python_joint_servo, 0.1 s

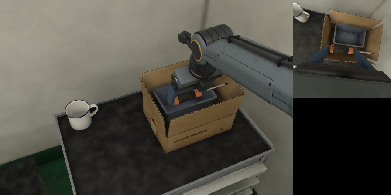R joints -44 25 84 -3 51 0, 557 488 227, 28 21 -93, 70 -71 5, 101. Torso joints 689. Camera -37 366 858, 62 27 -73, 38 -92 -2
arm.servo_j([-0.761, 0.429, 1.460, -0.054, 0.892, -0.005])
arm.gripper.move(0.101)
torso.move(0.689)

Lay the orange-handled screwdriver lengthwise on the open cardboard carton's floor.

arm.servo_j([-0.744, 0.504, 1.372, -0.058, 1.019, -0.009])
arm.gripper.move(0.092)
